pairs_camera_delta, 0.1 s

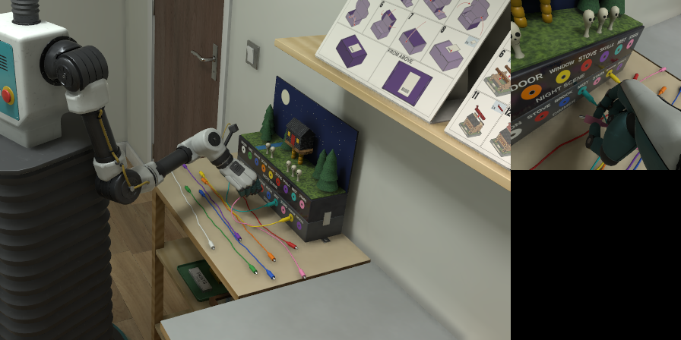R -18 70 1992, 15 65 74, 82 34 -46, 1, tips 17 34 107, 19 55 108, 7 45 62, -10 43 56, -22 42 51. Base. Camera 1067, 8 -88 -47

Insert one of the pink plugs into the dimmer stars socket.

position x=+25 y=+20 z=-28 rotation rx=-2.3 ry=+13.7 rz=+7.9 grip=-1 thumb thumb_x=+1 thumb_y=+12 thumb_z=-6 index index_x=+3 index_y=-11 index_z=-7 middle middle_x=+0 middle_y=-1 middle_z=+1 ring ring_x=+0 ring_y=+0 ring_z=+0 little little_x=+1 little_y=-1 little_z=+1
